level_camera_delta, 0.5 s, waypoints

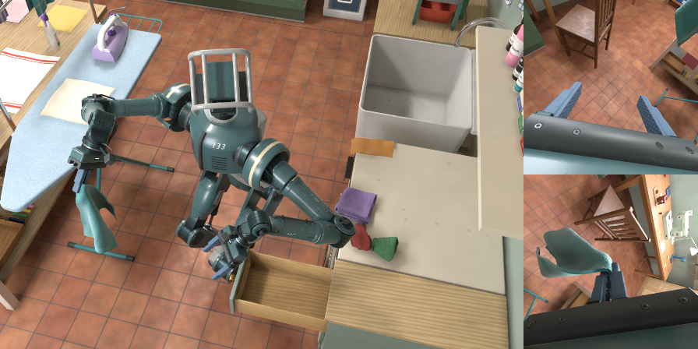R -524 1198 881, -39 72 -58, -38 -70 -61, 4. L -146 1409 755, -70 67 -25, -34 0 94, 90. Base. Camera 2458, 0 79 61, 100 0 0

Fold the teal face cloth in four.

R501500500500500500503 L500500500 B500500678
